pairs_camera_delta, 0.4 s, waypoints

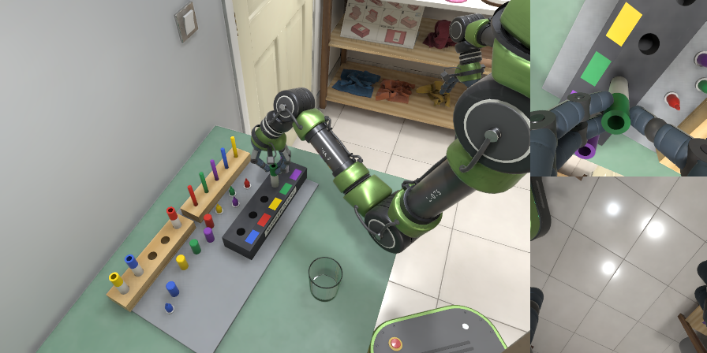R 628 -241 1264, 8 65 76, -20 -73 65, 126, tips 0 -75 146, 12 74 147, -12 74 147. L 22 -26 1075, 11 62 78, -99 4 11, 13, tips 0 16 144, 12 -13 146, -12 -15 146. Base. Camera 935, -8 -64 -76

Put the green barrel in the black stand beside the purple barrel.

R: position x=+0 y=+0 z=+0 rotation rx=+0.1 ry=+0.0 rz=+0.0 | L: position x=+1 y=+8 z=+10 rotation rx=-0.8 ry=+0.1 rz=+0.0 grip=-12 thumb thumb_x=+0 thumb_y=-9 thumb_z=-3 index index_x=+0 index_y=+8 index_z=-3 middle middle_x=+0 middle_y=+9 middle_z=-3 | base forward=+0 left=+0 turn_left=+0.0
